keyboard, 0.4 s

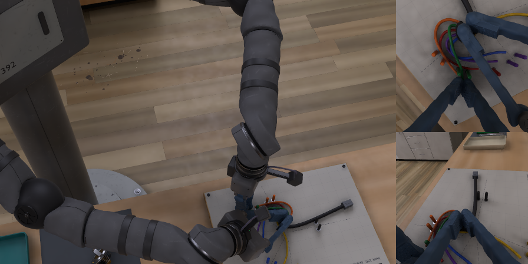R 174 1133 525, 70 51 49, 57 0 -82, 0. L 90 1145 562, -4 100 -8, -43 -8 -90, 0. Camera 1160, -1 83 55, 100 1 0

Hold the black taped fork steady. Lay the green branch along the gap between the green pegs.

L> d4 r16 w8 k2 e1
